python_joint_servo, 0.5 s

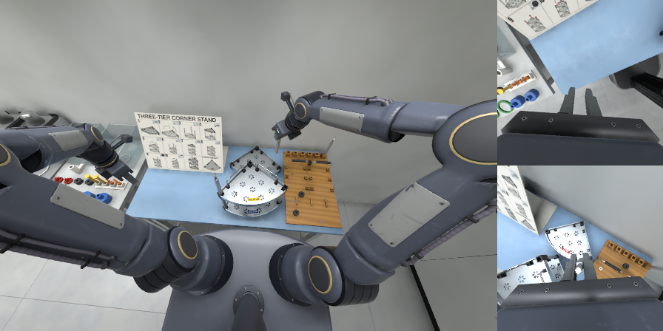R joints -5 25 16 100 -28 40 -2, 518 -78 293, 35 25 -90, 58 -81 0, 11. L joints 30 8 -12 107 -17 53 -64, 309 476 231, 0 0 -100, -50 -86 0, 20. Torso joints 524. Base. Camera 42 7 785, 55 4 -84, 8 -100 0
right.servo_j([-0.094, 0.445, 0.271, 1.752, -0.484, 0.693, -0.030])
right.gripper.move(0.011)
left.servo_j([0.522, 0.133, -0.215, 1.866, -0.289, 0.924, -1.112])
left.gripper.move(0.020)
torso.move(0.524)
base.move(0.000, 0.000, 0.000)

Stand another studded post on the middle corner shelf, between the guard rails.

right.servo_j([-0.242, 0.458, 0.409, 1.745, -0.444, 0.797, -0.101])
right.gripper.move(0.000)
